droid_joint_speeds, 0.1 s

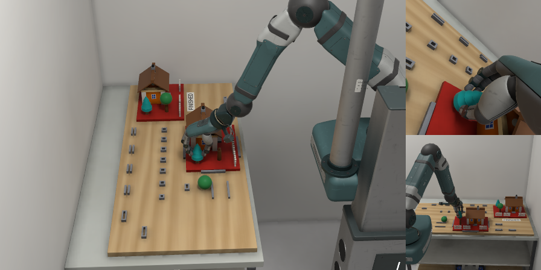R joints -68 44 115 -20 -8, 256 515 72, 10 4 -99, 27 96 7, 24, tips 14 27 124, 24 65 125, 7 67 125. Torso joints 687. Base. Camera -1079 539 1118, 81 -3 -59, -4 -100 -1

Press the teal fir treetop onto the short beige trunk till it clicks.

[0.00, -0.17, 0.08, 0.08, 0.00, 0.91, 0.000, 0.000, 0.000, 0.000, 0.000, 0.000, 0.000, 0.000, 0.000, 0.000, 0.000, 0.000, 0.00]
